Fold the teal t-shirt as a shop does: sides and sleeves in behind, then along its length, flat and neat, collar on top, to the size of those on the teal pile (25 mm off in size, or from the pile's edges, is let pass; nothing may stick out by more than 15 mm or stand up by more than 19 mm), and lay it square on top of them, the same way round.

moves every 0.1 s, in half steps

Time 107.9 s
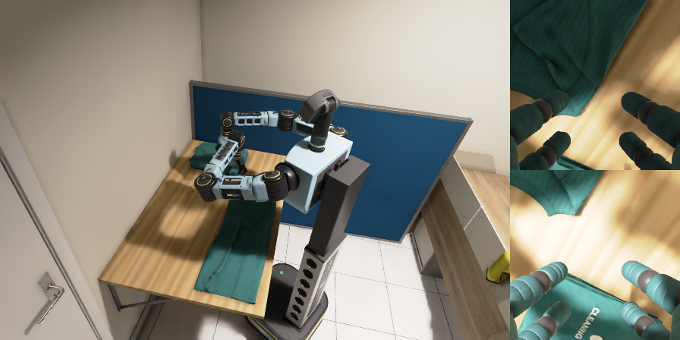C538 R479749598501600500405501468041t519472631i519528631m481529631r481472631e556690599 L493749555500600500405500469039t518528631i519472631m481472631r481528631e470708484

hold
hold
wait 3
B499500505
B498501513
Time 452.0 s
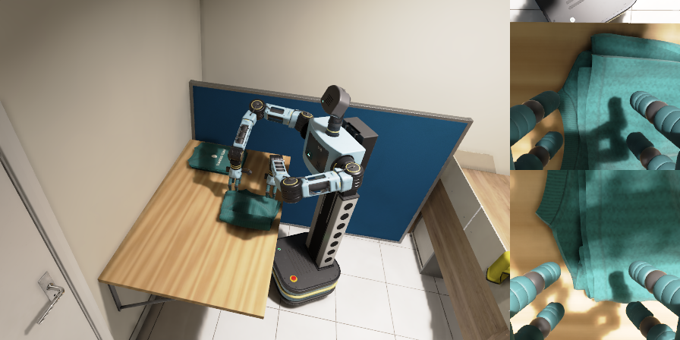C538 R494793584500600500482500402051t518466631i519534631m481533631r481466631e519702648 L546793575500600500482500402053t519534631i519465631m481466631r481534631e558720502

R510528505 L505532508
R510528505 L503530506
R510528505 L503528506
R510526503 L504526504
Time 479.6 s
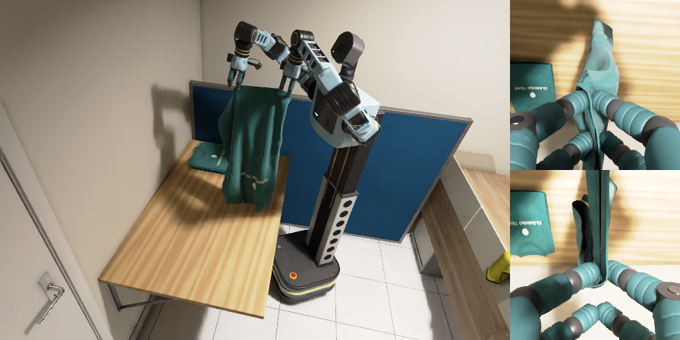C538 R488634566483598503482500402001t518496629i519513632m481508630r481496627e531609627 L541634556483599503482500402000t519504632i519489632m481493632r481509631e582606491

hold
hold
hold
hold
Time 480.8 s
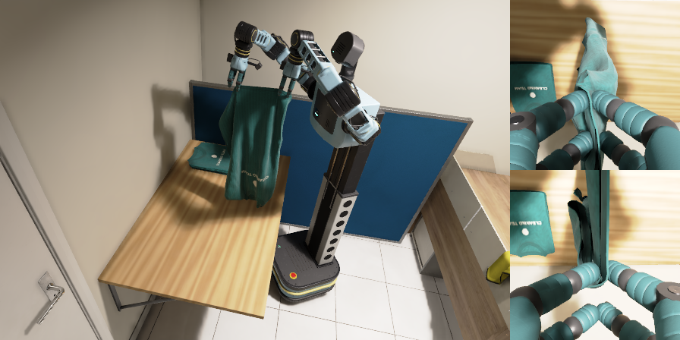C538 R488634566483598503482500402001t518496629i519513632m481508630r481496627e531609627 L541634557483599503482500402000t519504632i519489632m481493632r481509631e582606491

hold
hold
hold
hold
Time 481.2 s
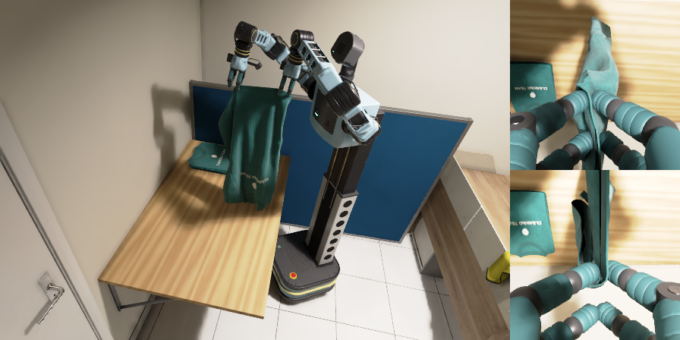C538 R488634566483598503482500402001t518496629i519513632m481508630r481496627e531609627 L541634557483599503482500402000t519504632i519489632m481493632r481509631e582606491

hold
hold
R505498508 L505500508
R507500517 L507502517500500502500
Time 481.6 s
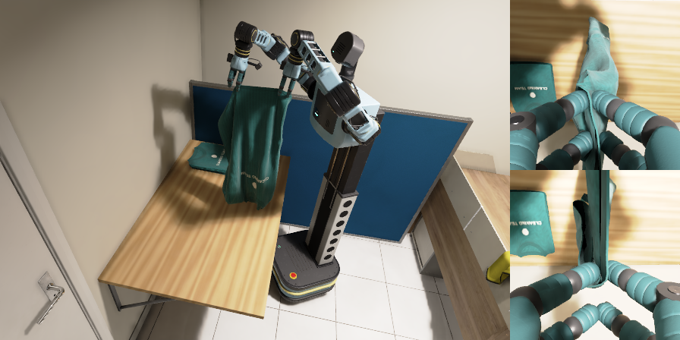C538 R488634566483598503482500402001t518496629i519513632m481508630r481496627e531609627 L541634557483599503482500402000t519504632i519489632m481493632r481509631e582605491

R508500527 L506504527
R507502533 L507504533
R507502539 L507504537
R509504541500500502500 L509504541
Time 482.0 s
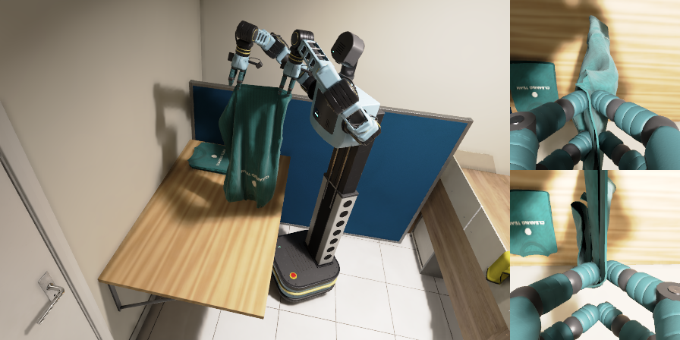C538 R489634571483598503482500402001t518496629i519513632m481508630r481496627e530609633 L542635562483598503482500402000t519504632i519489632m481493632r481509631e581605494

R508504545 L508504545500500502500
R510504547 L510504547
R512504549 L512504549
R512506551 L512504551502500502500
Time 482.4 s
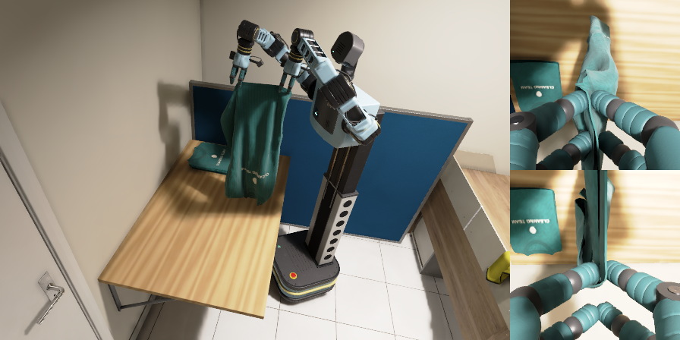C538 R490635579482598503482500402001t518496629i519513632m481508630r481496627e530611642 L543635569482598503482499402000t519504632i519489632m481493632r481509631e580603500

R512506553e508506551 L512506553
R509506555 L510506553
R509506555502500502500 L512506553
R512504553 L512506553500500502500
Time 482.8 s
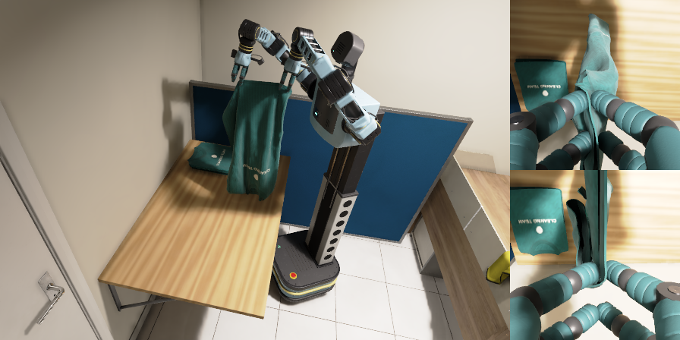C538 R491637589481598503482500402001t518496629i519513632m481508630r481496627e531612651 L544637579482598503482500402000t519504632i519489632m481493632r481509631e578602507

R512504553 L512506553
R512504551 L512506553502500502500
R510506549500500500500 L512506551502500502500
R510504547 L510504547
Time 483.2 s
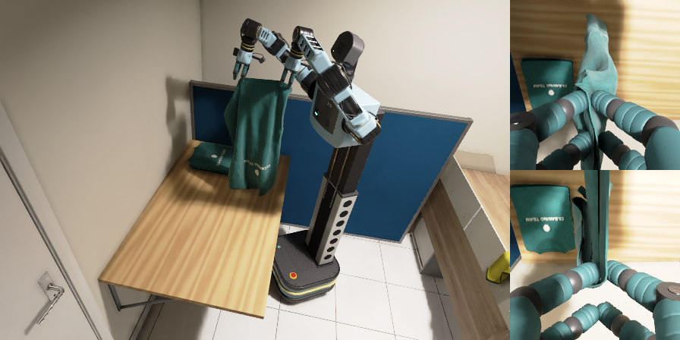C538 R492638598480598503482500402001t518496629i519513632m481508630r481496627e533615659 L545638588481598503482499402000t519504632i519489632m481493632r481509631e577601515

R510504545 L510504543
R510504543 L511504541502500502500
R509504539502500502500 L511504539
R509502533 L509504535
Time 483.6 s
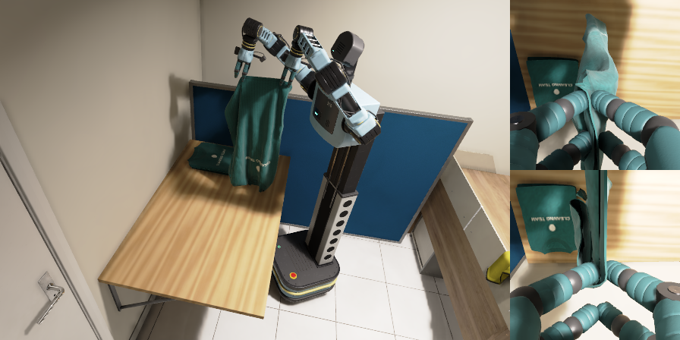C538 R493639606480598503482500402001t518496629i519513632m481508630r481496627e535618666 L546639596480598503482500402000t519504632i519489632m481493632r481509631e577601522

R508502529 L508502529
R506502523e512504519 L506502521
R505508508 L505508506
R502514494500500498500 L503514492
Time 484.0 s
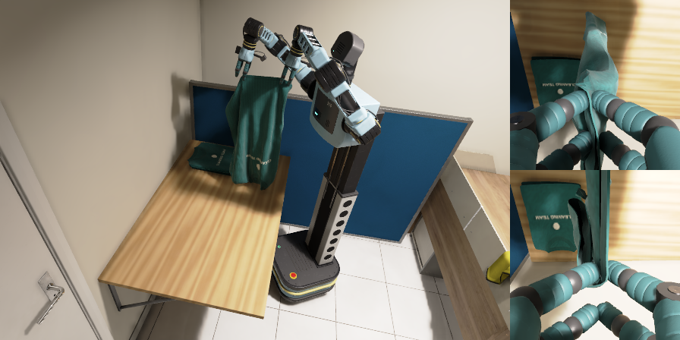C538 R494640610479598504482500402001t518496629i519513632m481508630r481496627e537619669 L546640601480598503482500402000t519504632i519489632m481493632r481509631e577601526

R502518480 L502520480500500498500
R498522472500500496500 L498522474
R499526470498500496500 L499526470500500496500
R497528468498500496500 L497528468
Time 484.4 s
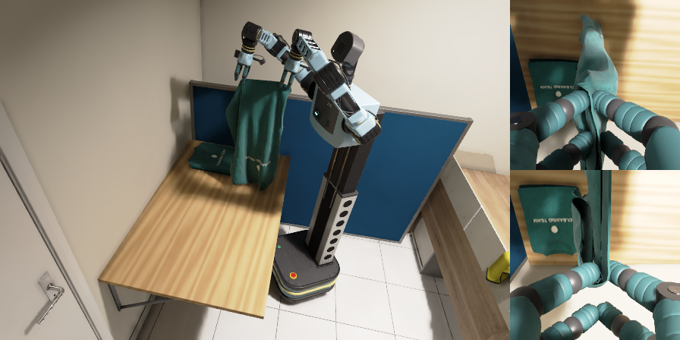C538 R493644607481598504482500402001t518496629i519513632m481508630r481496627e535619667 L546644597481598504482500402000t519504632i519489632m481493632r481509631e576602522

R497528466498500496500 L497528466498500496500
R497528462 L497528462498500496500
R496526455498500496500 L498528456498500496500
R494526449498500496500 L496528450498500496500
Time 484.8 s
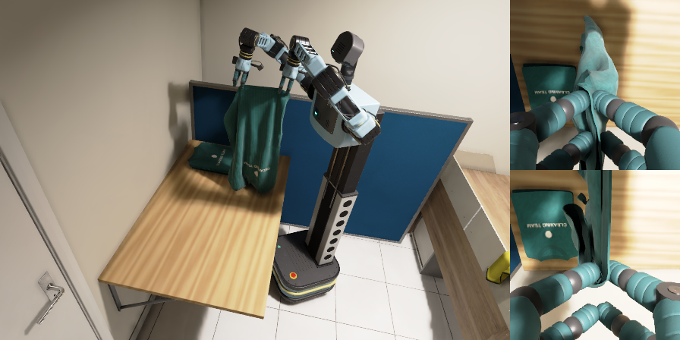C538 R492649601484599503482500402001t518496629i519513632m481508630r481496627e532619664 L545649591484599503482500402000t519504632i519489632m481493632r481509631e574604516

R495526445499500494500 L495526443499500494500
R493526441499500494500 L493526441499500494500
R493528441499500494500 L493528441499500494500
R493530441498500496500e482498452 L493530441499500494500
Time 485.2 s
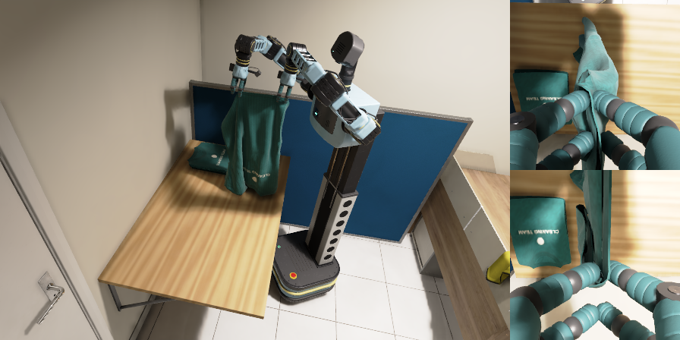C538 R490654591488599502482500402001t518496629i519513632m481508630r481496627e529620656 L543654581487599502482500402000t519504632i519489632m481493632r481509631e573607508

R493532441498500496500 L493532441
R493534443 L493534443498500496500
R493536443498500496500 L493536443498500496500
R493540443 L493540443498500496500
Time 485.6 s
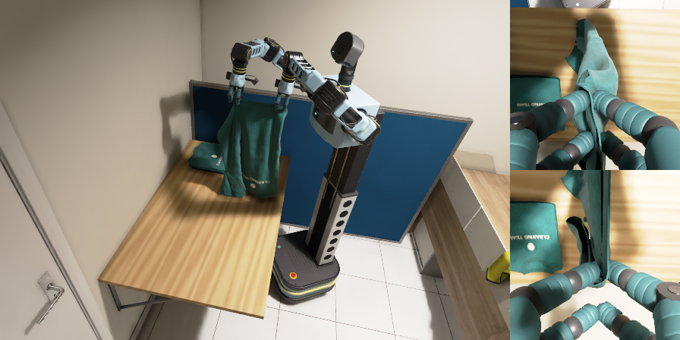C538 R488660581490600502482500402001t518496629i519513632m481508630r481496627e526620648 L541660572490599502482500402000t519504632i519489632m481493632r481509631e573610499

R495542445498500496500 L493544443498500496500
R495546445 L495546445498500496500
R494546447498500498500 L494546447498500496500
R494548449498500498500 L494546449
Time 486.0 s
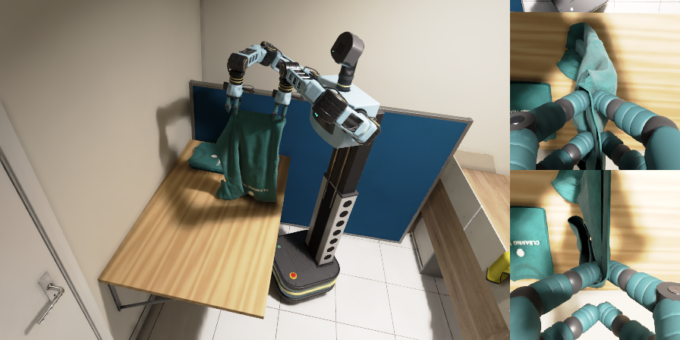C538 R487668572493600502482500402001t518496629i519513632m481508630r481496627e523623640 L539668562493600501482500402000t519504632i519489632m481493632r481509631e574614491

R496548453e488516455 L496548451498500496500
R496546455498500498500e490516455 L496548455
R496546457498500498500e491518459 L496548457498500496500
R495546459498500496500e490524455 L495546459
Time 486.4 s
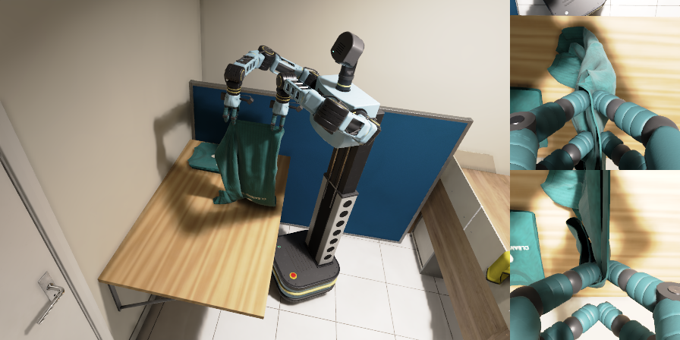C538 R485676564495600501482500402001t518496629i519513632m481508630r481496627e521626633 L538676554495600501482500402000t519504632i519489632m481493632r481509631e575619485

R495546463e491524459 L495546461498500496500
R495546465498500496500 L495546465
R497544468 L497544468
R499544470498500498500 L499544470500500498500
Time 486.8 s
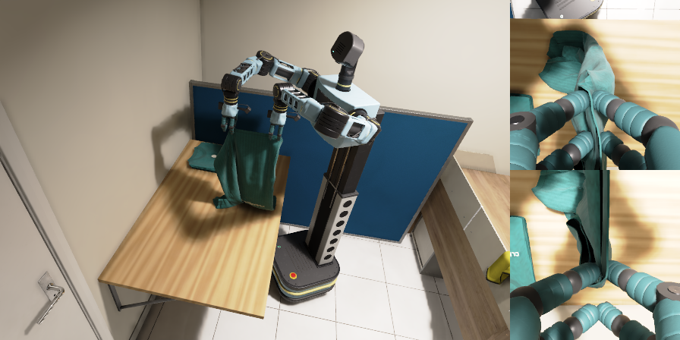C538 R484684557498600501482500402001t518496629i519513632m481508630r481496627e520630626 L537684548497600500482500402000t519504632i519489632m481493632r481509631e576623481

R498540472 L498540474500500498500
R498538476498500498500 L498538476498500496500
R498536480 L498534478
R500534482 L498532480
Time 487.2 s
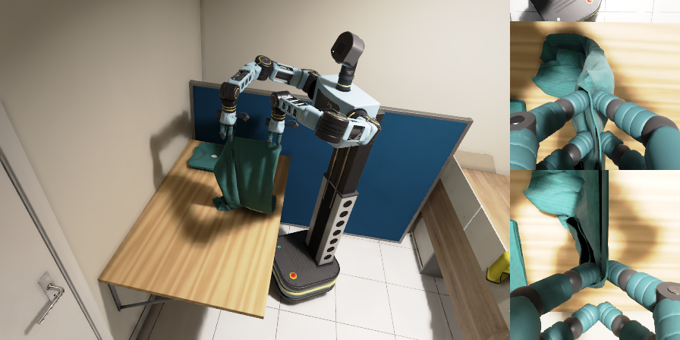C538 R483691553499600500482500402001t518496629i519513632m481508630r481496627e519634621 L536691543499600500482500402000t519504632i519489632m481493632r481509631e576626478

R499530486500500498500 L499530484
R501524488 L501524488500500498500
R503514492 L503516492
hold
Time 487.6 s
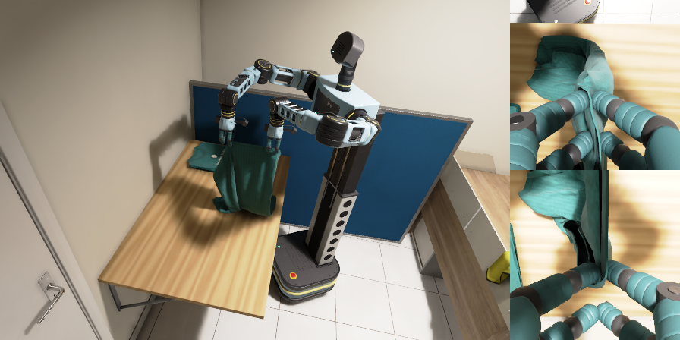C538 R483696550500600500482500402001t518496629i519513632m481508630r481496627e519637618 L536696541500600500482500402000t519504632i519489632m481493632r481509631e576629477

R502500500
hold
hold
hold
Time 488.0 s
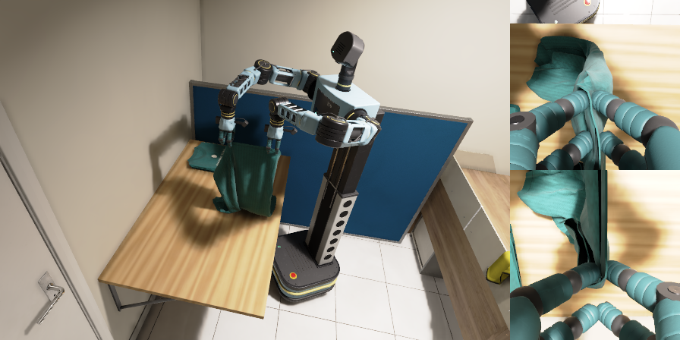C538 R483696550500600500482500402001t518496629i519513632m481508630r481496627e519637618 L536696540500600500482500402000t519504632i519489632m481493632r481509631e576629477

hold
hold
B503505500
B510517500
B518530500
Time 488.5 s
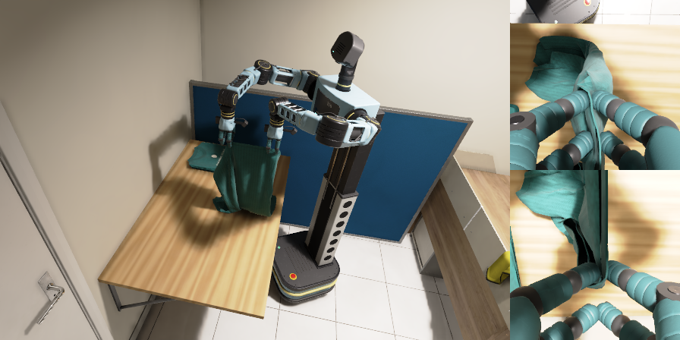C538 R483696549500600500482500402001t518496629i519513632m481508630r481496627e518637615 L535696539500600499482499402000t519504632i519489632m481493632r481509631e575629474

B524540500
B526543500
B524540500
B518530500
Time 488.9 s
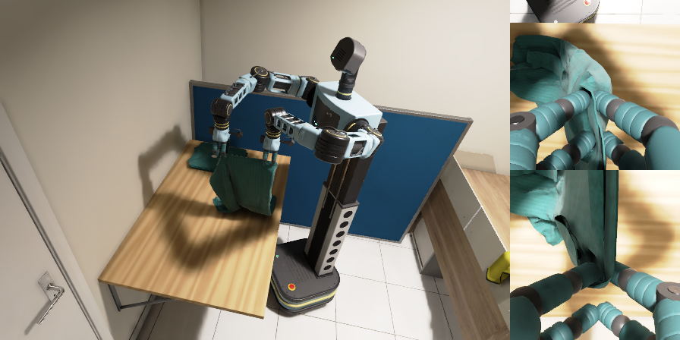C538 R478697525500600501482501402001t518496629i519513632m481508630r481496627e514637595 L530697516500600501482501402000t519504632i519489632m481493632r481509631e572629454

B510515499
hold
hold
hold
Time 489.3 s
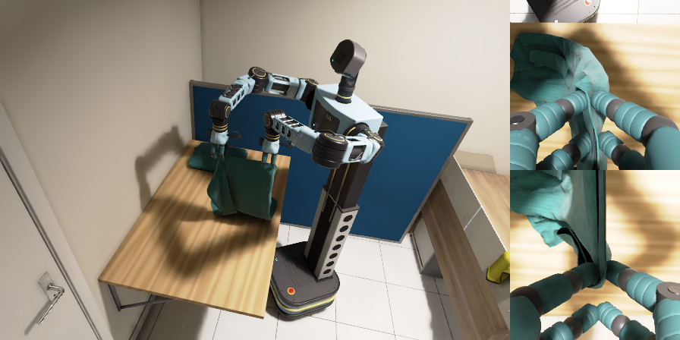C538 R477696524500600500481500402001t518496629i519513632m481508630r481496627e513636593 L530696515500600500482500402000t519504632i519489632m481493632r481509631e570628451

hold
hold
hold
hold
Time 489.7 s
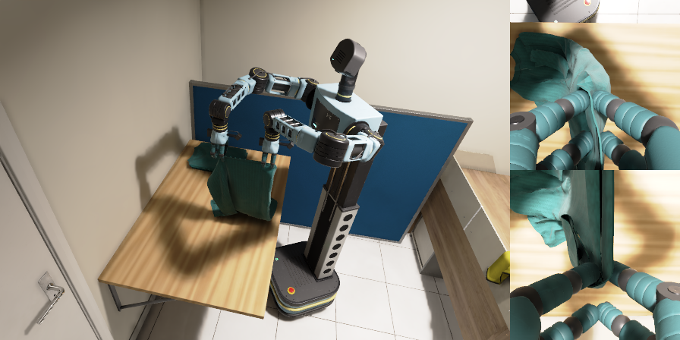C538 R477696522500600501482501402001t518496629i519513632m481508630r481496627e513637591 L530696513500600500482500402000t519504632i519489632m481493632r481509631e570629450

hold
hold
R503496508498500500500
R502498502
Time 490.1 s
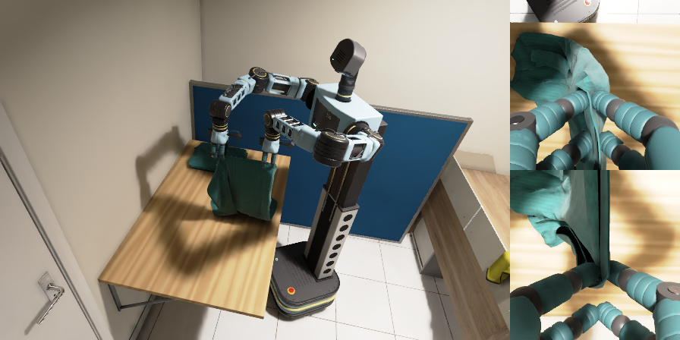C538 R477696524500600500482500402001t518496629i519513632m481508630r481496627e513637591 L530696514500600500482500402000t519504632i519489632m481493632r481509631e570629450

hold
hold
R504504500 L502504500
R504514502e501518494 L504514502e500518500
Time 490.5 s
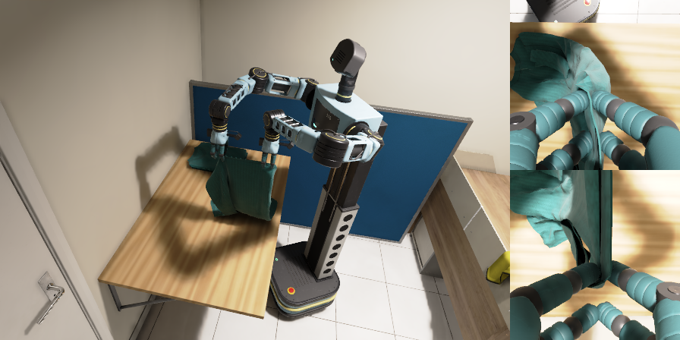C538 R477696523500600500482500402001t518496629i519513632m481508630r481496627e513637591 L530696513500600500482500402000t519504632i519489632m481493632r481509631e570629450

R504532504e501536494 L504532504e500536500
R504550502e501554494 L504550502e500552500
R502562500e501562494 L502562500e498560500
R502566500e498564496 L502566500e496562500
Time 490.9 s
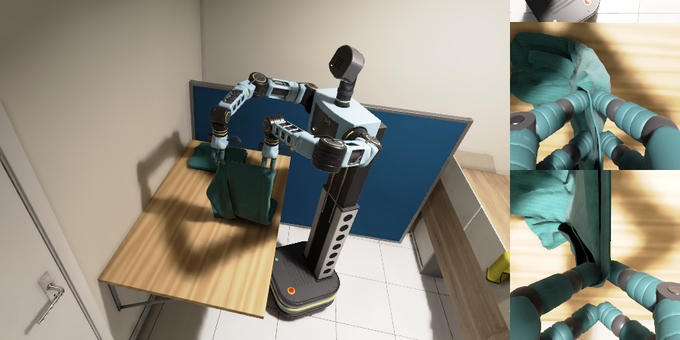C538 R477704523500600500482500402001t518496629i519513632m481508630r481496627e513644591 L530704514500600500482500402000t519504632i519489632m481493632r481509631e570636450

R502556500e500558496 L502558500e498556500
R504554502e500556496 L502554500e498556500
R504552502e500556496 L504552502e500556500
R504552502e500558496 L504552502e500556500
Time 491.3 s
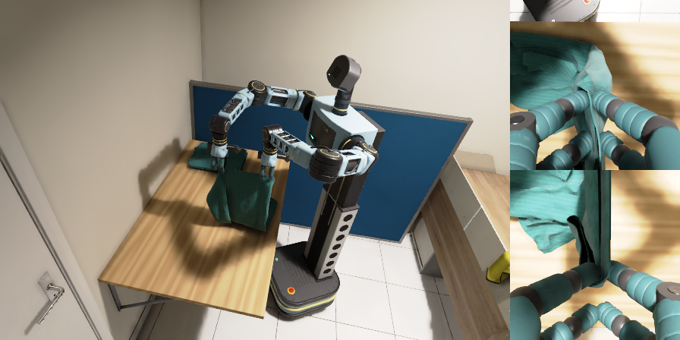C538 R477714523500600500482500402001t518496629i519513632m481508630r481496627e513654591 L530714514500600500482500402000t519504632i519489632m481493632r481509631e570646450

R502546502e501556494 L502546502e500554500
R502536502e502548494 L502536500e502546500
hold
hold
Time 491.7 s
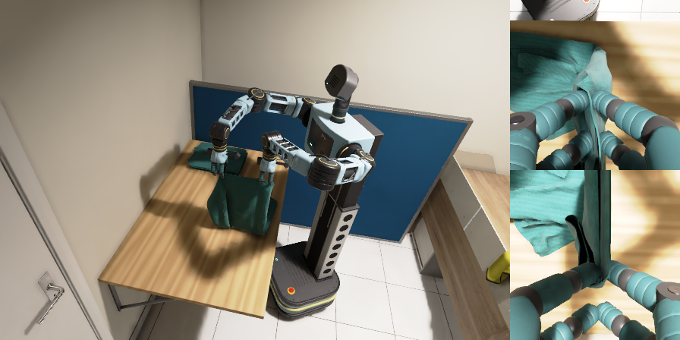C538 R477721523500600500482500402001t518496629i519513632m481508630r481496627e513662591 L530721514500600500482500402000t519504632i519489632m481493632r481509631e570654450

hold
hold
hold
hold
hold
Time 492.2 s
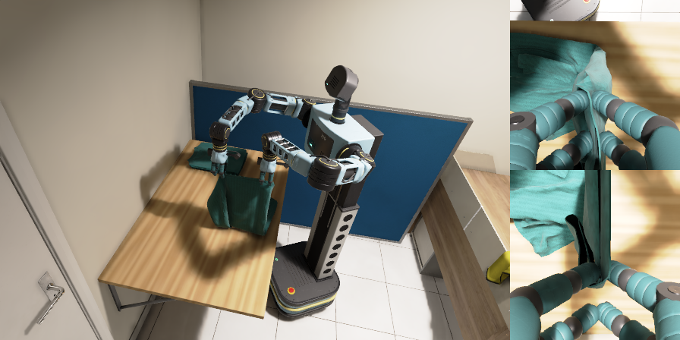C538 R477721523500600500482500402001t518496629i519513632m481508630r481496627e513662591 L530721514500600500482500402000t519504632i519489632m481493632r481509631e570654450

B504507500
R504498500 B511520500
B519534500
B523542501
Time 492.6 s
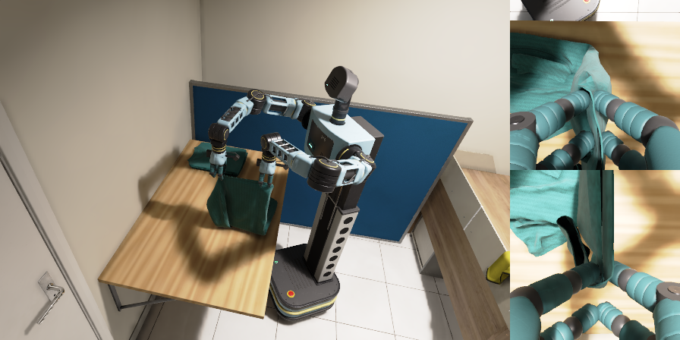C538 R476721517500600499481499402001t518496629i519513632m481508630r481496627e512662582 L529721508500600499482499402000t519504632i519489632m481493632r481509631e569654441

B523542501
L502500494 B519535501
B512523500
hold
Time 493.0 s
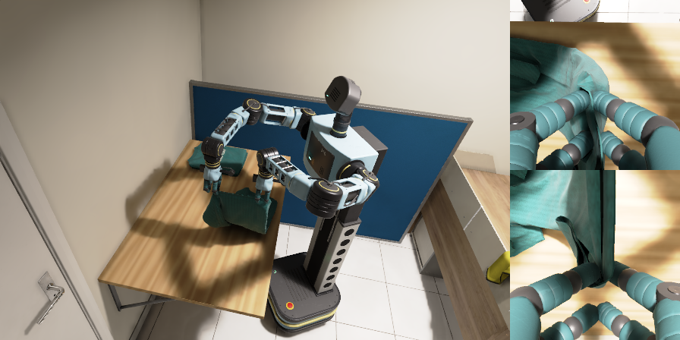C538 R473722495500600501482501402001t518496629i519513632m481508630r481496627e509662566 L526722485500600501482501402000t519504632i519489632m481493632r481509631e566654425

hold
hold
hold
hold
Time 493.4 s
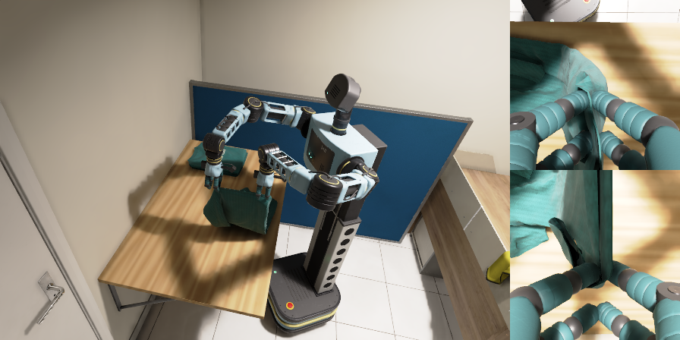C538 R474721500500600499482499402001t518496629i519513632m481508630r481496627e509662566 L526721490500600499482499402000t519504632i519489632m481493632r481509631e566654425

hold
hold
hold
hold
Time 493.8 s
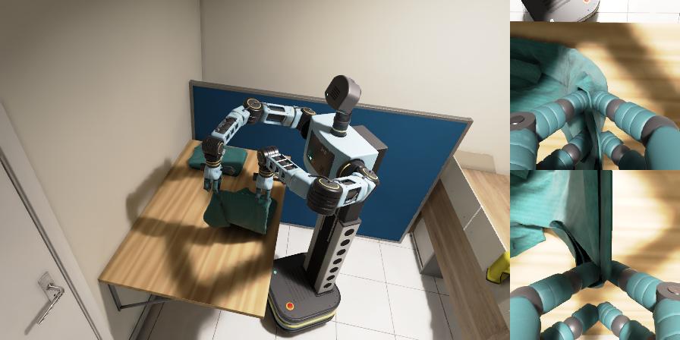C538 R473721497500600500482500402001t518496629i519513632m481508630r481496627e509662566 L526721488500600500482500402000t519504632i519489632m481493632r481509631e566654425

hold
hold
hold
hold
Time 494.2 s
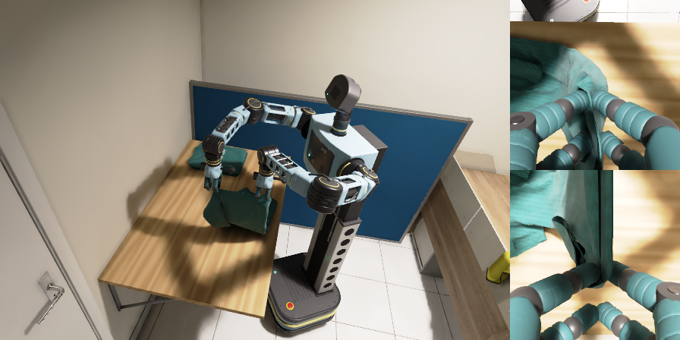C538 R473721498500600500482500402001t518496629i519513632m481508630r481496627e509662566 L526721488500600500482500402000t519504632i519489632m481493632r481509631e566654425

R504504500 L504504500
R504516502e500520496 L504516502e498518500
R504534504e500536496 L504534502e498536500
R502550502e500552496 L502552502e498552502
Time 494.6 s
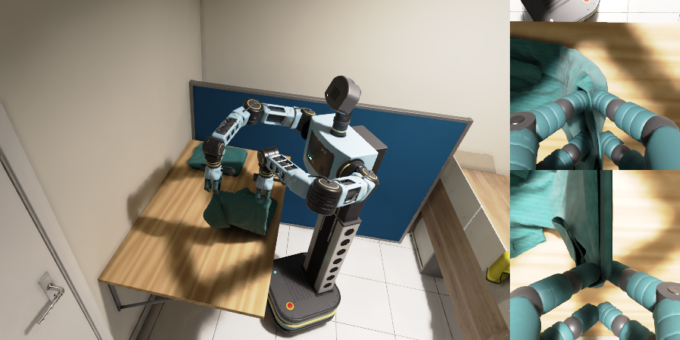C538 R473724498500600500482500402001t518496629i519513632m481508630r481496627e509664566 L526724488500600500482500402000t519504632i519489632m481493632r481509631e566656425

R500560502e500560496 L500562500e498558502
R502562500e500562496 L500562500e498560500
R502558500e500560496 L502556500e498558500
R504552502e500556496 L504552502e498556500
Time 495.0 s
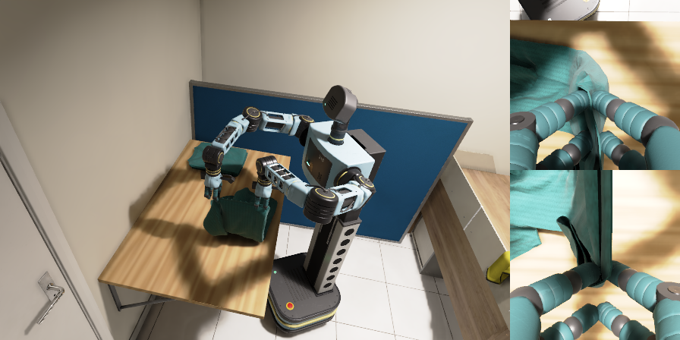C538 R473734498500600500482500402001t518496629i519513632m481508630r481496627e509674566 L526734488500600500482500402000t519504632i519489632m481493632r481509631e566666425

R504548502e500554496 L504550502e500554500
R504540502e502552496 L504542500e502552500
R502526502e502538496 L502526500e502538500
hold
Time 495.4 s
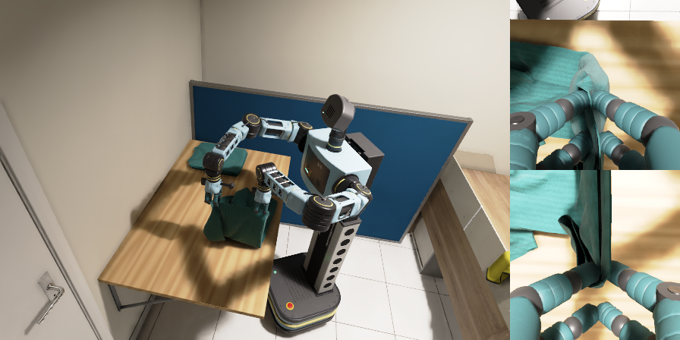C538 R473742498500600500482500402001t518496629i519513632m481508630r481496627e509682566 L526742488500600500482500402000t519504632i519489632m481493632r481509631e566674425

hold
R504500500
hold
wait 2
R502500502 L502500502
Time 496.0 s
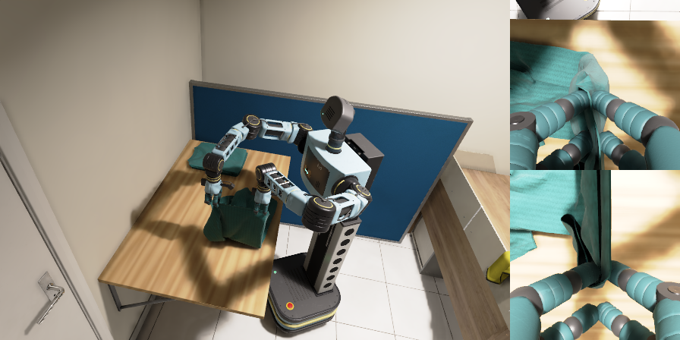C538 R473742498500600500482500402001t518496629i519513632m481508630r481496627e509683566 L526742488500600500482500402000t519504632i519489632m481493632r481509631e566675425

R504500504 L504500504 B500501500
R503500506 L503500506 B501502500
R505498508 L505500508 B502503500
R503498510 L503500508 B503503500
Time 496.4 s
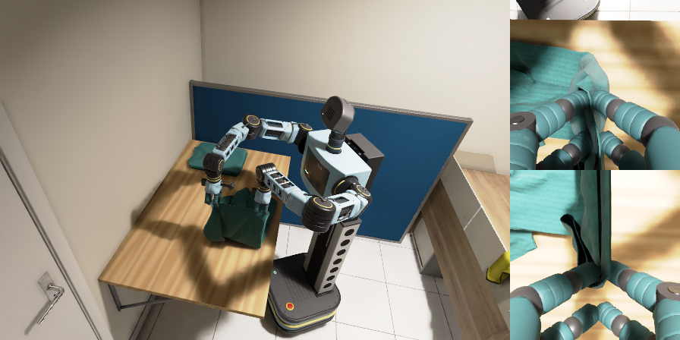C538 R473742498500600500482500402001t518496629i519513632m481508630r481496627e509683566 L526742488500600500482500402000t519504632i519489632m481493632r481509631e566675424

R505498512 L505500510 B503504500
R505500514 L505498514 B503505500
R506500519 L506498519 B504506500
R508498521 L508498519 B504507500
